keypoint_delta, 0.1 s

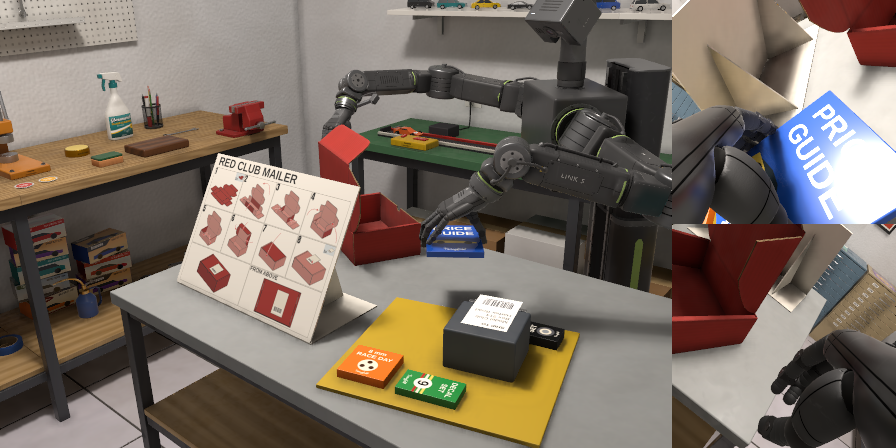R -2 483 1847, 7 99 -14, -61 -7 -79, 19, tips 13 23 105, 18 55 105, 3 55 105, -10 56 102, -23 58 92. L 208 506 1213, -1 100 8, 99 2 -10, 81, tips 12 18 100, 18 -96 101, 4 -96 102, -10 -96 99, -24 -87 86. Base. Camera 645, -1 36 93, 100 4 0

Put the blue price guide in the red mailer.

R500500500500500500500499500t500500500i501500500m500500500l500501499 L524498557503499512503501504t498478505i499518506m500510502r501503501l500500500 B500500500
